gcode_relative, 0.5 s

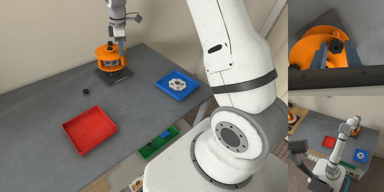R 650 -45 152, 0 0 -100, -89 46 0, 32. Base. Camera 44 282 541, 55 -43 -72, -61 -80 0

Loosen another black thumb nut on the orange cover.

G91 G1 X0.5 Y0.3 Z0.6 A0.1 B0.0 C14.6 S0.5
